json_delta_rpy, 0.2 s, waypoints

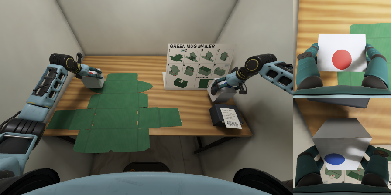R 543 -451 903, 25 0 -97, 0 100 0, 78, tips 19 -47 131, 19 47 131, -19 47 131, -19 -47 131. L 650 361 907, 55 -3 -84, -4 -100 1, 106, tips 18 60 132, 19 -62 132, -19 -70 128, -19 67 129. Base. Head 0 54. Camera 128 -1 1385, 58 0 -81, 0 -100 0

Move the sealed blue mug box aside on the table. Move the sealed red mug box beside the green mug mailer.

{"right": {"position": {"x": -0.8, "y": 0.0, "z": -36.6}, "rotation": {"roll": -0.2, "pitch": -0.4, "yaw": -0.1}, "grip": 0.57, "thumb": {"thumb_x": 0.0, "thumb_y": 8.8, "thumb_z": -0.1}, "index": {"index_x": 0.0, "index_y": -14.7, "index_z": 0.0}, "middle": {"middle_x": 0.0, "middle_y": -14.7, "middle_z": 0.0}, "ring": {"ring_x": 0.0, "ring_y": 13.3, "ring_z": 0.1}}, "left": {"position": {"x": -4.7, "y": 66.9, "z": -0.7}, "rotation": {"roll": 0.6, "pitch": 0.1, "yaw": 1.5}, "grip": 0.82, "thumb": {"thumb_x": 0.1, "thumb_y": -10.9, "thumb_z": 2.6}, "index": {"index_x": 0.0, "index_y": 15.6, "index_z": 3.3}, "middle": {"middle_x": 0.0, "middle_y": 4.7, "middle_z": 2.1}, "ring": {"ring_x": 0.0, "ring_y": -3.6, "ring_z": 1.4}}, "base": {"forward": 0.1, "left": 0.0, "turn_left": 0.0}, "head": {"pan": 0.1, "tilt": -0.1}}
